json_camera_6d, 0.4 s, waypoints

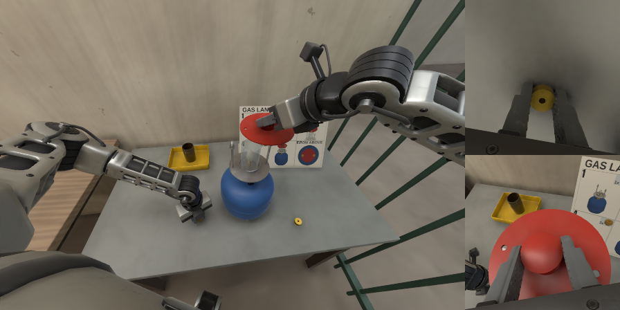R 90 -88 384, -42 1 91, 83 -40 39, 41. L -130 242 597, 0 70 71, 84 -38 39, 23. Base. Head 17 45. Camera 609, 0 -71 -71
{"right": {"position": [0.090, -0.088, 0.384], "rotation": [-0.367, -0.917, -0.158, 0.829, -0.400, 0.391], "gripper": 0.041}, "left": {"position": [-0.130, 0.242, 0.597], "rotation": [-0.544, -0.598, 0.589, 0.839, -0.384, 0.385], "gripper": 0.023}, "base": [0.000, 0.000, 0.000], "head": [0.293, 0.784]}

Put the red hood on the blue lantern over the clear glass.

{"right": {"position": [0.056, -0.069, 0.404], "rotation": [-0.366, -0.917, -0.160, 0.829, -0.399, 0.392], "gripper": 0.034}, "left": {"position": [-0.130, 0.241, 0.596], "rotation": [-0.545, -0.592, 0.594, 0.839, -0.382, 0.388], "gripper": 0.016}, "base": [0.000, 0.000, 0.000], "head": [0.291, 0.783]}
